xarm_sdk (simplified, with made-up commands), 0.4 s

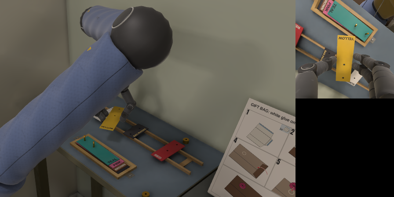R 591 13 78, 1 -1 -100, -71 71 -1, 45, tips 0 -35 177, 15 33 178, -15 33 179. Base. Camera 90 -1007 775, 46 74 -48, 86 -51 4
arm.set_servo_cartesian([590.9, 12.7, 78.4, -179.5, 0.0, -134.9])
arm.set_gripper_position(254)
arm.move_thumb(0.0, -34.9, 176.8)
arm.move_index(15.2, 33.3, 178.2)
arm.move_middle(-15.2, 32.8, 178.6)
base.move(0.0, 0.0, 0.0)

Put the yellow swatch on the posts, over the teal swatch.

arm.set_servo_cartesian([563.3, -7.8, 78.1, -179.4, -0.2, -117.6])
arm.set_gripper_position(244)
arm.move_thumb(0.0, -33.6, 176.7)
arm.move_index(15.2, 32.9, 178.0)
arm.move_middle(-15.2, 32.1, 178.4)
